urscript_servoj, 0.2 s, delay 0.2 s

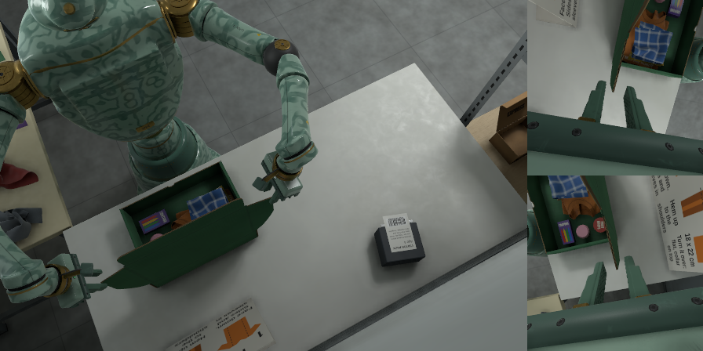R joints 95 38 -75 64 139 -115 -24, 583 -248 1139, 1 34 -94, 100 0 1, 27. L joints 96 35 -78 63 140 -113 -24, 586 224 1142, 0 -34 -94, -100 1 0, 27. Torso joints 387. Base. Camera 935 79 2210, -35 13 -93, 46 89 -5
servoj([1.6524, 0.6632, -1.3146, 1.1158, 2.4220, -1.9999, -0.4245]) # right
rq_move(192) # right
servoj([1.6842, 0.6128, -1.3652, 1.0931, 2.4448, -1.9756, -0.4197]) # left
rq_move(193) # left
set_torso([0.387])
set_base([0.000, 0.000, 0.0000])

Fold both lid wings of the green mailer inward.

servoj([1.5890, 0.6512, -1.3064, 1.1405, 2.3495, -1.9255, -0.4462]) # right
rq_move(203) # right
servoj([1.6253, 0.6062, -1.3581, 1.1210, 2.3788, -1.9069, -0.4391]) # left
rq_move(207) # left
